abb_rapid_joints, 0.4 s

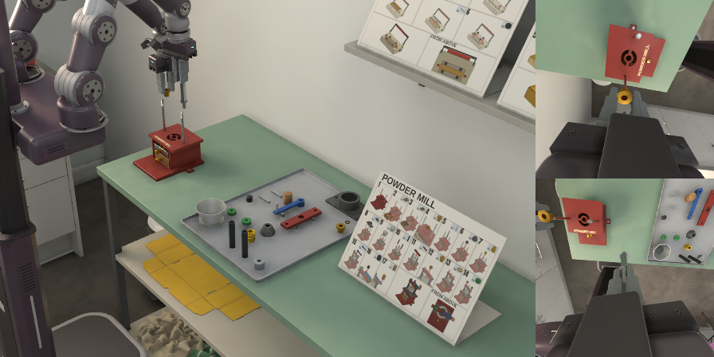R joints -9 25 -11 120 0 45 -7, 420 -135 1235, 1 0 -100, 26 -96 0, 10. L joints -15 30 39 68 0 43 -74, 494 72 1101, -1 1 -100, -100 -1 1, 26. Torso joints 912. Base. Camera -830 -2061 2276, 54 66 -52, 77 -63 0
T_ROB_R: MoveAbsJ [-8.6,25.5,-10.8,119.7,-0.2,45.2,-6.6], vmax, fine, tool0;
T_ROB_R: g_MoveTo 10.3;
T_ROB_L: MoveAbsJ [-15.2,29.5,39.0,68.4,-0.4,43.5,-74.1], vmax, fine, tool0;
T_ROB_L: g_MoveTo 26.2;
Set_torso [912.3];
Set_base [0.0,0.0,0.0];

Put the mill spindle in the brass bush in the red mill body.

T_ROB_R: MoveAbsJ [-8.6,25.4,-10.9,119.7,-0.1,45.2,-6.6], vmax, fine, tool0;
T_ROB_R: g_MoveTo 0.4;
T_ROB_L: MoveAbsJ [-19.4,41.9,40.1,61.8,-0.1,36.1,-70.6], vmax, fine, tool0;
T_ROB_L: g_MoveTo 0.0;
Set_base [-0.1,-0.1,0.0];
